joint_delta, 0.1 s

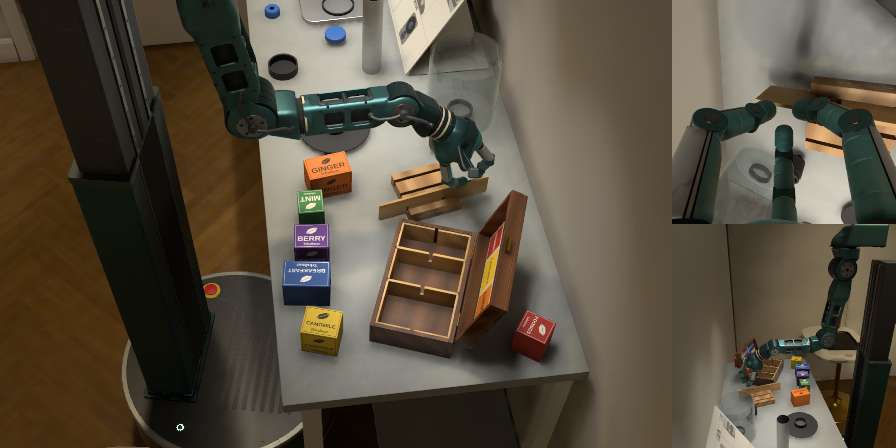R joints -14 3 88 -17 -35 -148, 522 100 894, 31 14 -94, -95 12 -29, 18, tips 0 -17 152, 15 9 152, -15 9 153. Torso joints 827. Base. Camera 407 -1086 2253, -7 60 -79, 99 11 -1

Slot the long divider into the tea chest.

R500500491496509505500i500500500m500500500 B500500500
